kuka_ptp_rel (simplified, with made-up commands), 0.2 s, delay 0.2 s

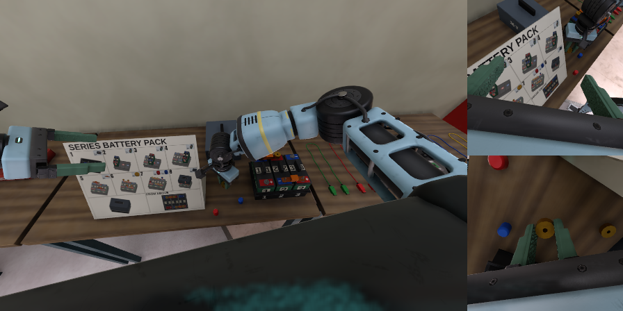R joints 102 15 -116 90 -92 64 -47, 450 -52 69, 1 0 -100, 84 55 1, 25. L joints 48 68 -19 118 -74 64 -29, 446 259 335, 36 -74 -57, -90 -43 -1, 110. Torso joints 493. Base. Camera 122 -17 614, 64 -14 -75, -22 -98 0

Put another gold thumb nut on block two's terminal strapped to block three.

R: PTP_REL {A1 1.16, A2 1.58, A3 0.19, A4 2.11, A5 0.24, A6 0.49, A7 0.20}
R: GRIP(1.0)
L: PTP_REL {A1 0.05, A2 -0.03, A3 -0.04, A4 0.02, A5 -0.05, A6 0.01, A7 0.06}
